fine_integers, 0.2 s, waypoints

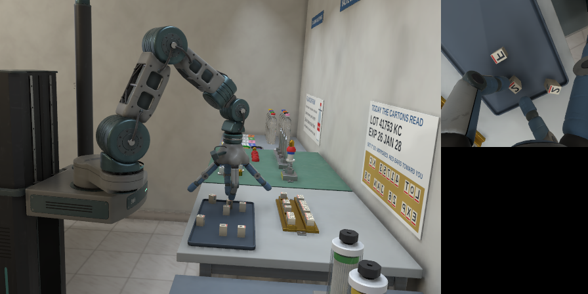R 444 113 56, 0 0 -100, -33 94 0, 27, tips 0 -23 158, 124 0 138, 0 23 158, -124 0 139. Base. Camera 570 -1082 437, -13 97 -19, 99 14 5
44403,11328,5619,-5252,30953,-54,2749,0,-2308,15776,12367,0,13848,0,2341,15809,-12360,0,13855,0,0,0

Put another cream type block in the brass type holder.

44404,11329,5011,-5207,30972,-59,2793,0,-2265,15765,12382,0,13806,0,2351,15806,-12377,0,13811,-1,0,4
